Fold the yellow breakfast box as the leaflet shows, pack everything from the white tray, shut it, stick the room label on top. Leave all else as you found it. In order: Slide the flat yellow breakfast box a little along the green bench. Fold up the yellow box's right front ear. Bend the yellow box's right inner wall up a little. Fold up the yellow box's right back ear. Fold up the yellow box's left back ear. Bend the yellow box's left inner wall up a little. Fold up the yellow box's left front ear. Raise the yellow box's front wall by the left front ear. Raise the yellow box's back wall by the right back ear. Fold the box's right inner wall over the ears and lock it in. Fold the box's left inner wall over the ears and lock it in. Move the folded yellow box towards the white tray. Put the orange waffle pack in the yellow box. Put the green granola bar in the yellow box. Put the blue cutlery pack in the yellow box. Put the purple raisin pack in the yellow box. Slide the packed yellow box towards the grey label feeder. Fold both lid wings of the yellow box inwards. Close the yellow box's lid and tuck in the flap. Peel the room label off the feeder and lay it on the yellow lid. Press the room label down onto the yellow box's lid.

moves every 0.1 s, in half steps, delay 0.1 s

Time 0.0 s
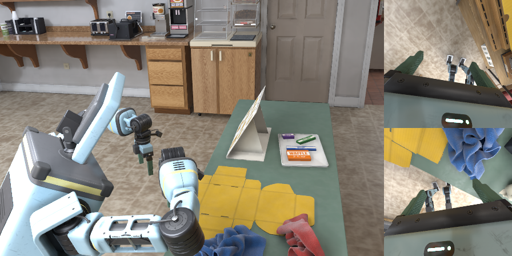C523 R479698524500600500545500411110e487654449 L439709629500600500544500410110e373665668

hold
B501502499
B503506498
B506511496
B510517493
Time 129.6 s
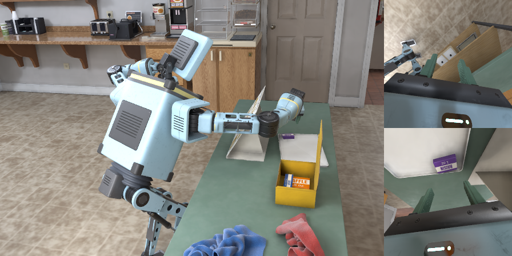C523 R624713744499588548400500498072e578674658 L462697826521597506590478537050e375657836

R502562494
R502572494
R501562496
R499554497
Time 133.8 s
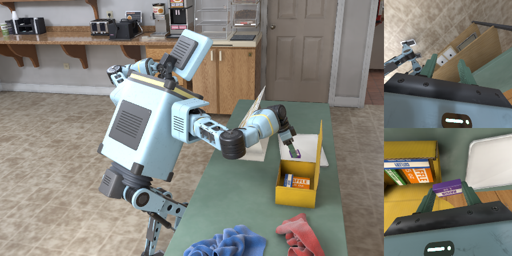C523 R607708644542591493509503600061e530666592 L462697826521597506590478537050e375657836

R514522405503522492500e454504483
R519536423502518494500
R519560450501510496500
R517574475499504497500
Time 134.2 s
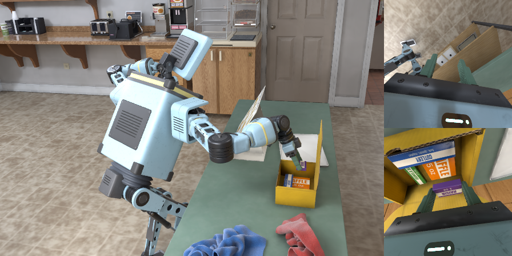C523 R609712623545588487526500596061e520667588 L462697826521597506590478537050e375657836

R511574491e508506503
R506564499500502500511e508510503
R502538501500500500500
R500512500
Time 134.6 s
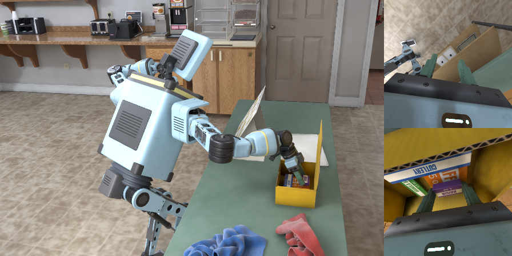C523 R612728620546588486528500596063e521668589 L462698826521598506590478537050e375658836

R498504499500500500500
hold
hold
hold
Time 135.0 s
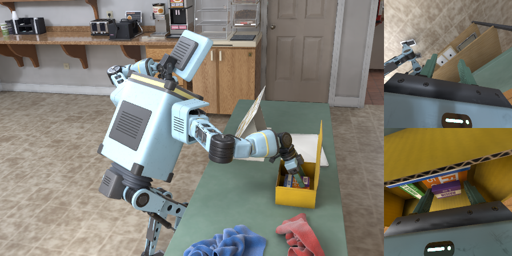C523 R612729620546587486528500596072e521668589 L462697826521597506590478537050e375658836

R493466500
R486428503
R478412504e476492493
R472420498502500501496e476500493
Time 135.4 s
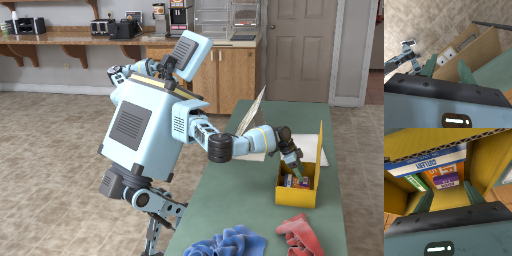C523 R610719620546588486528500596072e519666588 L462697826521598506590478537050e375658836

R469444474
R467468446501500503500
R465486428501500503496
R464492418502500504500e436504490
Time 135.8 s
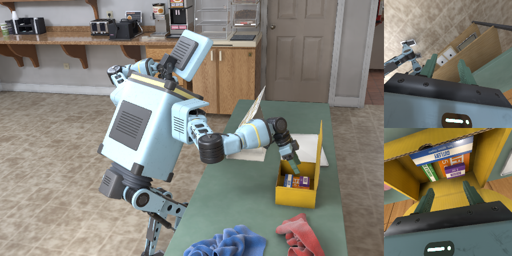C523 R603708613545588486528500596064e511666586 L462697826521598506590478537050e375658836

R464496415502500504496e441508494
R465498416e445508496
R467496414501500503496e451506498
R468496420e460506499
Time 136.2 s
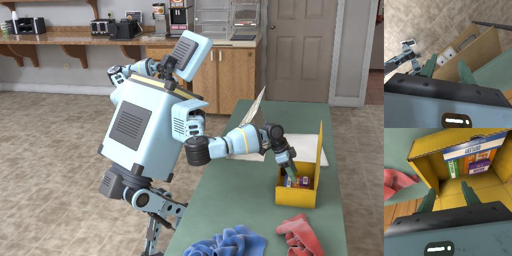C523 R595707594543589487528500596056e498667585 L462697826521597506590478537050e375658836

R478498451501500503496
R492502483
R500502500500500500496
R502500501
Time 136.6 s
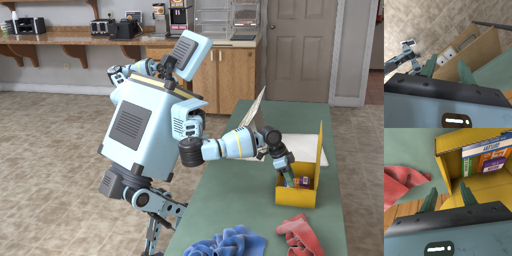C523 R591706585542590488528500596048e492667585 L462697826521598506590478537050e375658836

R500500500500500500496
hold
R500500500500500500496
R502500501
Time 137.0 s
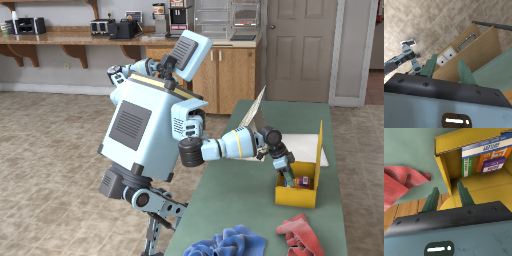C523 R591706585542590488528500596040e492668585 L462697826521598506590478537050e375658836

R504500505500500500496 B499499498
R507500512 B498499497
R509500518500498500500 B497498495
R513498523500496500500 B497498493
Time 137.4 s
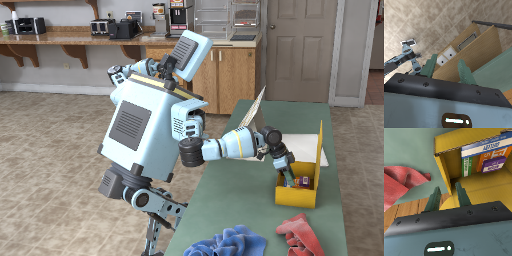C523 R591707585542590488528500596036e492667584 L463697826521598506591478536050e376658836

R517500528500496500500 B496497491
R520500535500496500500 B495496490
R521500541500496500500 B494496489
R523500545500494500500e529504500 B493496487
